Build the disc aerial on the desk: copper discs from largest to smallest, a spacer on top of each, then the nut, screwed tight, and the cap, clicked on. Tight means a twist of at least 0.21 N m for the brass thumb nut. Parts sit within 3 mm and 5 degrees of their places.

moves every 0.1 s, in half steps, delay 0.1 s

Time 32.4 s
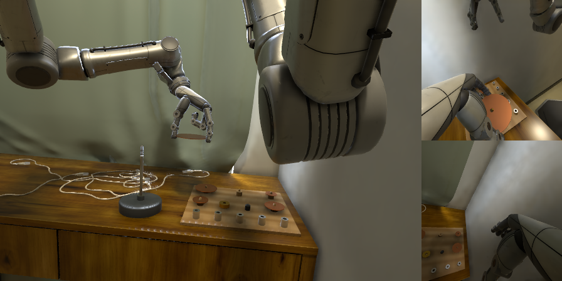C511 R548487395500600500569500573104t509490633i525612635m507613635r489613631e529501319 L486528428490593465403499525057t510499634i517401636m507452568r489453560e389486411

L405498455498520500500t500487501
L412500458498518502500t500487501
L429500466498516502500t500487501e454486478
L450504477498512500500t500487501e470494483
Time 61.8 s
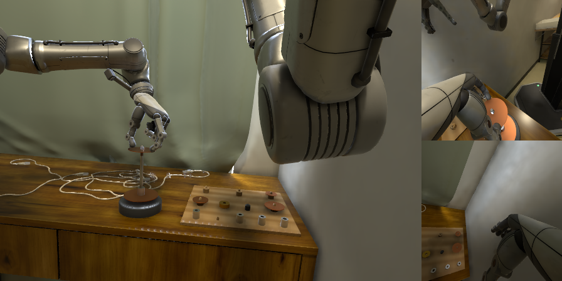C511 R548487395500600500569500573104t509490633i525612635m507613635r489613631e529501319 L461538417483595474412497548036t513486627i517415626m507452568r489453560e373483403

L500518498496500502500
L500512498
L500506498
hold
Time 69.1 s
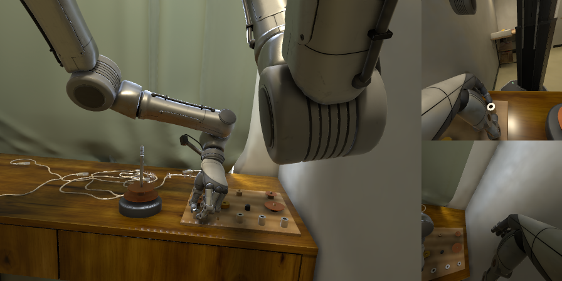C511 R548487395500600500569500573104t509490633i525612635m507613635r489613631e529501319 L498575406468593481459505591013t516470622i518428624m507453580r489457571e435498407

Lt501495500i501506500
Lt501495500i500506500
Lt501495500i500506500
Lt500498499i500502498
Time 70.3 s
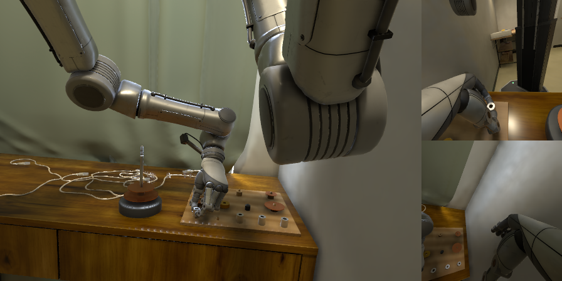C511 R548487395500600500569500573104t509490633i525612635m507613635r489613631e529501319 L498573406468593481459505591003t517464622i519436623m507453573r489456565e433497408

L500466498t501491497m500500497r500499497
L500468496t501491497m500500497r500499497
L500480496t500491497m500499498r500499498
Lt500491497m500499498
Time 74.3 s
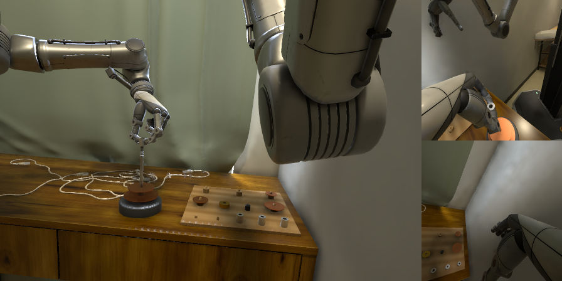C511 R548487395500600500569500573104t509490633i525612635m507613635r489613631e529501319 L461534417485593466412503547004t517464622i519436623m507451568r489453560e374482404

Lt499491497
Lt499491497
Lt499491497
L500500498t499491497
L500508498t499491497
L502516498t499491497
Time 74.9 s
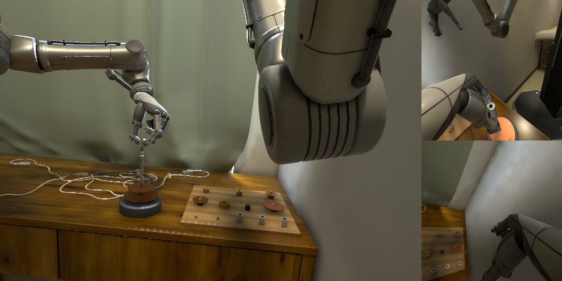C511 R548487395500600500569500573104t509490633i525612635m507613635r489613631e529501319 L461535417485593466412503547004t517464622i519436623m507451568r489453560e374482404

L502522496t499491497
L500522496t499491497
L500520498t499491497
L500514498t499491497
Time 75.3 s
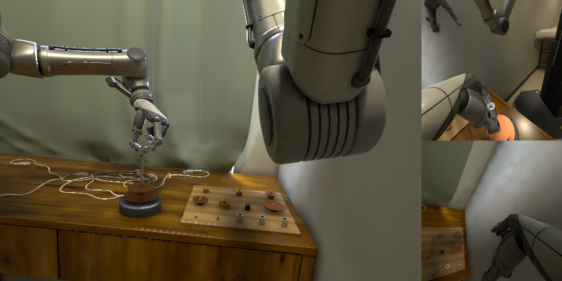C511 R548487395500600500569500573104t509490633i525612635m507613635r489613631e529501319 L461540417485593466412503547004t517464622i519436623m507451568r489453560e375484403

L500506498t499491497
L500504496t499491497
Lt499491498
Lt499491498
Lt499491498
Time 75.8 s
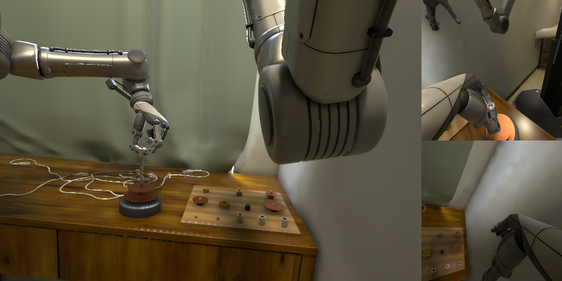C511 R548487395500600500569500573104t509490633i525612635m507613635r489613631e529501319 L461541417485593467412503547004t517464622i519436623m507451568r489453560e375485403

L500502498t499490497
L500500498t499490497
Lt499490497
L498500498t499490497
Lt499490497
L498500496t499490497
L499498494t499490497
L501498494t499490497
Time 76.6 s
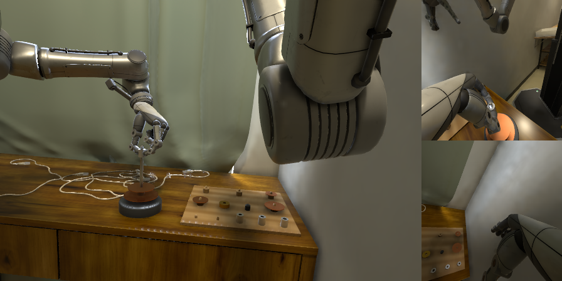C511 R548487395500600500569500573104t509490633i525612635m507613635r489613631e529501319 L461541417485593466412503547004t517464622i519436623m507451568r489453560e375485403

L502498496t499490497
L502498500t499490497
Lt499490497
L500500498t499490497
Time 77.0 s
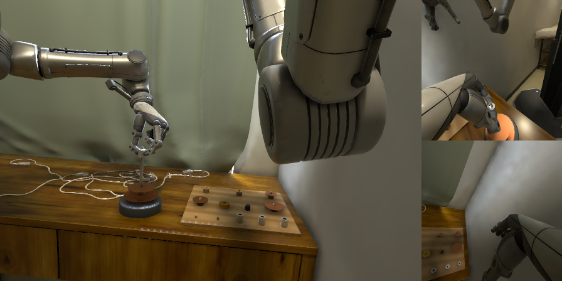C511 R548487395500600500569500573104t509490633i525612635m507613635r489613631e529501319 L461541417485593466412503547004t517464622i519436623m507451568r489453560e375485403

Lt499490497
Lt499490497
Lt499490497
Lt499490496
L500500496t499490496
L500512496t499490496
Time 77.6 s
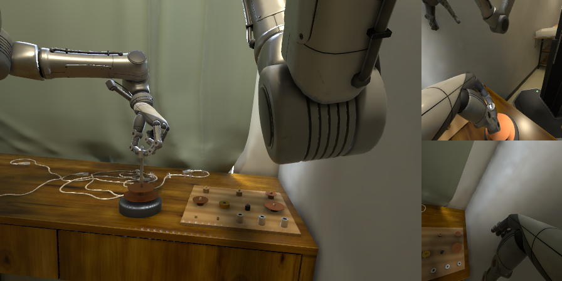C511 R548487395500600500569500573104t509490633i525612635m507613635r489613631e529501319 L461542417485593466412503547004t517464622i519436623m507451568r489453560e375485403

L500528498t499490497
L500548498t498490497
L500562498t498490497
L502562498t498490497
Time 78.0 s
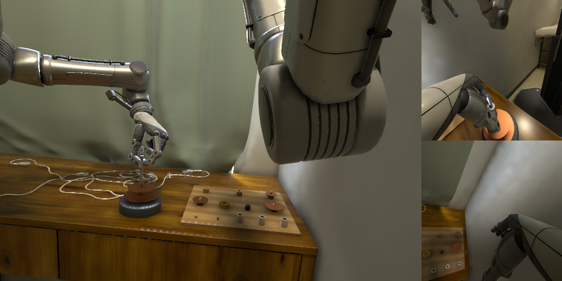C511 R548487395500600500569500573104t509490633i525612635m507613635r489613631e529501319 L461552417485593466412503547004t517464622i519436623m507451568r489453560e378489401

L500554498t498490496
L500540496t498490496
L500524498t498490496
L502510498t498490497
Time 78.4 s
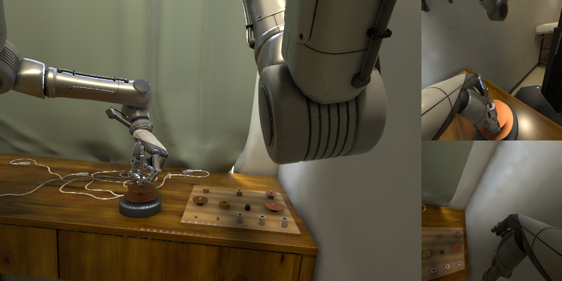C511 R548487395500600500569500573104t509490633i525612635m507613635r489613631e529501319 L461561417485593466412503547004t517464622i519436623m507451568r489453560e381492399

Lt498490497
Lt498490497
Lt498490496
Lt498492497i501507498
Lt499497499i500503499
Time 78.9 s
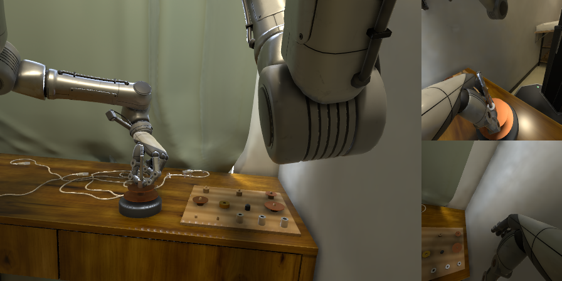C511 R548487395500600500569500573104t509490633i525612635m507613635r489613631e529501319 L461562417485593466412503547004t517464622i519436623m507451568r489453560e381492399

Lt500500501i500499500
Lt500501500
Li500499500
Lt500501500i500499500
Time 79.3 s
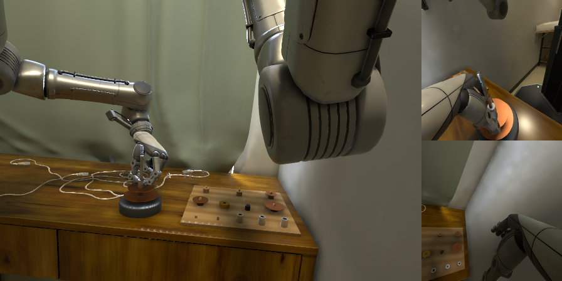C511 R548487395500600500569500573104t509490633i525612635m507613635r489613631e529501319 L461562417485593466412503547007t517466622i519435624m507451568r489453560e381492399

Lt500502500i500497500
Lt499505500i499495500m500501503r500501503
Lm500501506r500501505
Lt500502500m500500506r500501506
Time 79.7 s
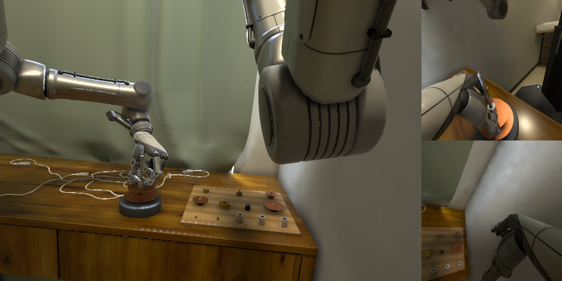C511 R548487395500600500569500573104t509490633i525612635m507613635r489613631e529501319 L461562417485593466412503547012t516470622i518430624m507452571r489454563e381492399

L500496498i500499500m500500507r500501506
L500480498t499503500i499496500m500500506r500501505
L500458498t499507500i499492500m500501505r500502504
L500430498t499510500i499490500
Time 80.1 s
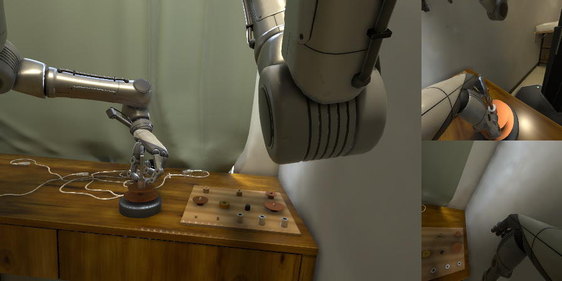C511 R548487395500600500569500573104t509490633i525612635m507613635r489613631e529501319 L461557417485593467412503547018t516473622i517425624m507453579r489456570e380491400

L500406500t498511502i499490502
L502394502t497512506i499490506e482466522
L504392502t498510507i500492507e488466523
L520412502500492500500t499505504i500495505
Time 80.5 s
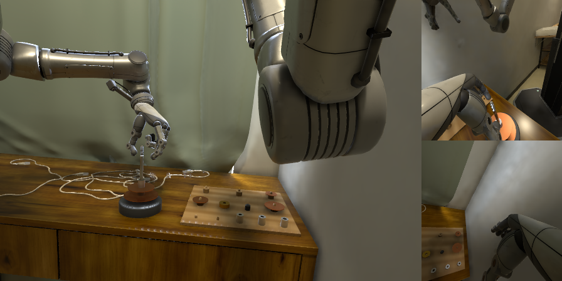C511 R548487395500600500569500573104t509490633i525612635m507613635r489613631e529501319 L461536418485593467412502547039t513487628i516412630m507453580r489457571e375483404

L539438504502482502500t499502501
L559466505502472502500t500502500
L571486506504466500500t500500501
L577498505506462499500
